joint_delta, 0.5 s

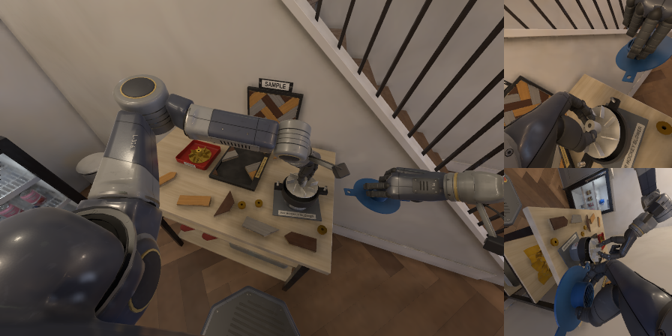R joints 70 77 -73 97 111 -70 -92, 497 -224 157, 56 13 -82, -22 98 0, 45, tips 15 15 125, 24 74 125, 6 75 126, -10 43 56, -22 42 51. L joints 22 104 -94 103 69 -66 68, 485 -11 141, 0 -1 -100, -94 34 0, 15, tips 15 -31 124, 24 -60 125, 6 -62 125, -10 -43 56, -22 -42 51. Torso joints 495. Base. Head 20 47. Camera 109 26 555, 64 24 -73, 34 -94 0

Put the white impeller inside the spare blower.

R500500500500500500500485t501524495i499489498m500489497r500500500l501499501 L496478480502469510514485t502481494i498510496m500510496r500501500l501501501 B500500500 E499500
